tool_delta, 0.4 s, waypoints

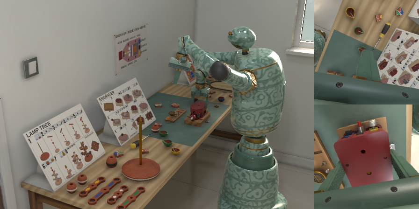R 278 985 2423, 0 100 -1, 89 -1 -46, 84. L 102 703 2061, -23 96 -14, -95 -20 22, 0. Base. Camera 1079, 0 38 93, 100 -1 0

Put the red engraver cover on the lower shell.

R503500506500500500493 L500500500500500500501
